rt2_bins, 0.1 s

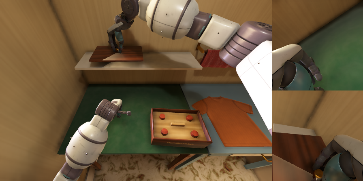R 820 114 400, 1 1 -100, 65 76 2, 18, tips 21 39 153, 31 77 155, 6 76 154. L 580 117 50, 1 0 -100, -100 -5 -1, 17, tips 21 -39 153, 30 -76 154, 6 -77 154. Base. Head 0 46. Camera 188 0 681, 70 0 -72, 0 -100 0

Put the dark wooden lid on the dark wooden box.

0 122 119 129 128 128 128 249 128 128 128 128 128 128 128 128 128 128 128 128 128 128 128 218 128 128 128 128 128 128 128 128 128 128 128 128 128 128
